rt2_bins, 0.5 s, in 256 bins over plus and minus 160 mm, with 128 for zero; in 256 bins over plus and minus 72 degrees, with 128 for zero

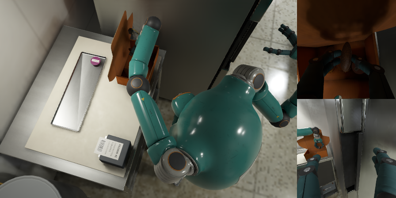R 7 -502 288, 100 0 -7, 0 -100 0, 126, tips 0 -75 146, 12 74 147, -12 74 147. L 526 -139 113, 31 20 -93, 22 -97 -14, 21, tips 0 18 145, 12 -19 147, -12 -21 146. Base. Camera 28 383 1186, 24 -31 -92, -78 -63 1

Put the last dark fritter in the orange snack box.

0 128 128 128 128 128 128 0 128 128 128 128 128 128 128 128 128 132 130 78 128 128 128 243 128 128 128 128 128 128 128 128 128 128 128 128
